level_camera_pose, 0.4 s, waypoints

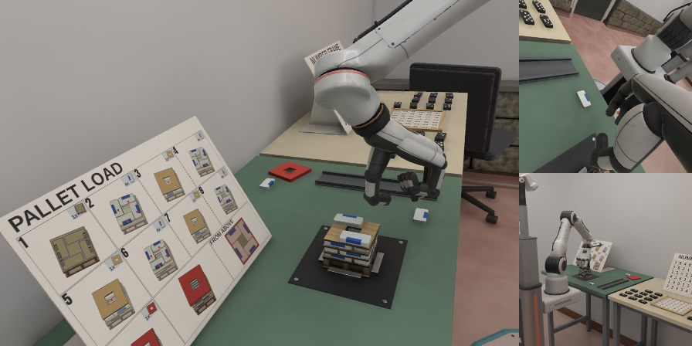R 243 402 671, -2 100 0, 99 2 15, 22, tips 24 36 155, 24 97 156, 9 62 105, -14 58 93, -30 54 84. Base. Camera 483, -4 42 91, 100 9 0
R561601418498600500599502515022t500500500i500500500m500500500r500500500l500500500 B500500500

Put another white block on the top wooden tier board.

R574612429499600500595501468022r500500501l500501501
